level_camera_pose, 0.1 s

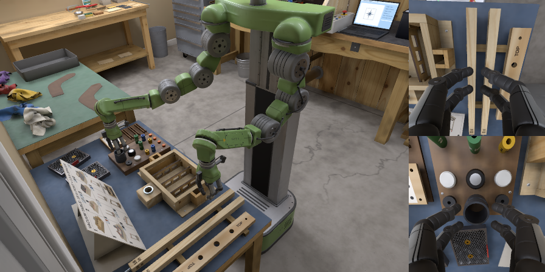R -500 900 1134, 1 100 0, 66 0 -75, 52, tips 18 -34 147, 18 34 147, -18 34 147, -18 -34 147. L -32 844 765, 0 100 0, 66 0 -75, 12, tips 18 14 147, 18 -14 146, -18 -14 146, -18 14 146. Base. Camera 1663, -4 60 80, 100 6 0
R375725533501600500566500425052t500500500i500500500m500500500r500500500 L492711441500600500566500425012t500500500i500500500m500500500r500500500 B500500500

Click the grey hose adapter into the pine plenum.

R375729534500600500566500425052i500499500 L492711441500600500566500425013
